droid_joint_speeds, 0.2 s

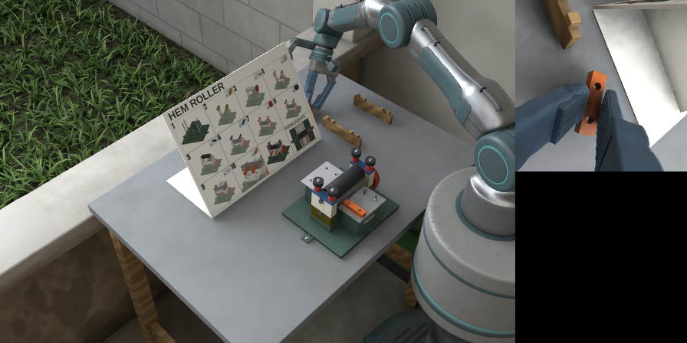R joints 12 71 54 29 81 7, 679 -20 34, -26 54 -80, 55 76 34, 14. Torso joints 193. Base. Camera -347 937 1189, 56 -42 -72, -62 -78 -3

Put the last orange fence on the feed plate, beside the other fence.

[0.07, -0.17, 0.37, 0.21, -0.34, 0.13, 1.00, 0.000, 0.000, 0.000, 0.00]
